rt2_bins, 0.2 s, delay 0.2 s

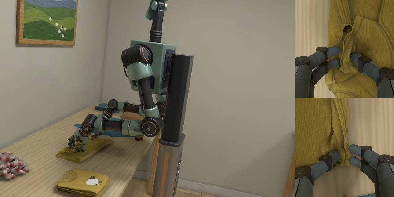R 428 -130 33, 45 34 -83, 88 -1 47, 16, tips 0 -17 145, 12 15 147, -12 16 147. L 397 127 37, 51 -35 -79, -83 2 -55, 18, tips 0 19 146, 12 -17 146, -12 -16 147. Base. Camera -328 1425 646, 25 -95 -19, -95 -28 12

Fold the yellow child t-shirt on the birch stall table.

0 129 128 133 127 139 128 200 128 127 128 128 129 128 128 130 128 130 128 133 128 140 127 199 128 129 128 128 127 128 128 127 128 128 128 128
